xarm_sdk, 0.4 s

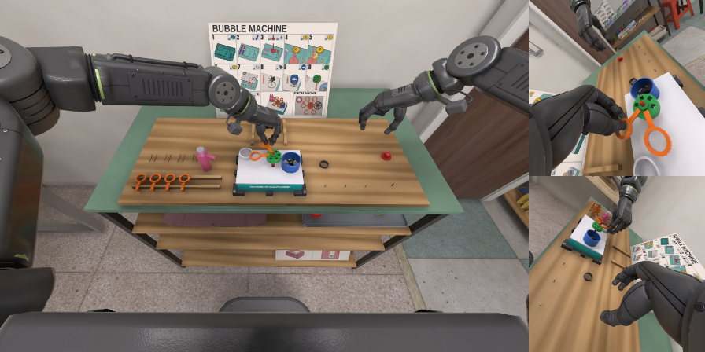R 538 -288 160, 0 1 -100, 37 93 1, 46, tips 13 10 104, 20 69 105, 5 69 106, -8 34 56, -18 34 49. L 533 -12 117, 3 -4 -100, -31 95 -4, 0, tips 12 -34 105, 20 -45 106, 6 -45 106, -8 -35 50, -18 -34 45. Base. Head 0 54. Camera 127 -2 523, 58 0 -82, 0 -100 0
right.set_servo_cartesian([538.1, -288.3, 160.4, 179.6, -0.1, 158.4])
right.set_gripper_position(484)
right.move_thumb(12.6, 10.2, 104.5)
right.move_index(20.1, 68.7, 105.3)
right.move_middle(4.9, 68.5, 105.6)
right.move_ring(-8.4, 33.5, 55.6)
right.move_little(-18.5, 33.6, 49.1)
left.set_servo_cartesian([532.7, -12.3, 117.3, -177.5, 0.9, -162.1])
left.set_gripper_position(0)
left.move_thumb(12.4, -33.8, 104.9)
left.move_index(19.9, -45.0, 105.6)
left.move_middle(5.9, -44.8, 105.8)
left.move_ring(-8.2, -35.3, 49.7)
left.move_little(-17.7, -34.2, 45.1)
base.move(0.0, 0.0, 0.0)
head.move(0.1, 54.5)

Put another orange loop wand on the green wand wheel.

right.set_servo_cartesian([537.9, -287.8, 160.6, 179.6, -0.1, 158.4])
right.set_gripper_position(487)
right.move_thumb(12.8, 10.2, 104.5)
right.move_index(20.1, 68.9, 105.3)
right.move_middle(4.9, 68.4, 105.6)
right.move_ring(-8.5, 33.4, 55.6)
right.move_little(-18.3, 33.6, 49.1)
left.set_servo_cartesian([526.2, 0.8, 117.0, -177.7, 1.2, -145.4])
left.move_thumb(12.6, -41.7, 102.3)
left.move_index(19.0, -40.9, 104.2)
left.move_middle(5.4, -40.6, 103.7)
left.move_ring(-8.4, -35.3, 49.1)
left.move_little(-17.4, -34.2, 45.3)
base.move(0.2, 0.1, 0.0)
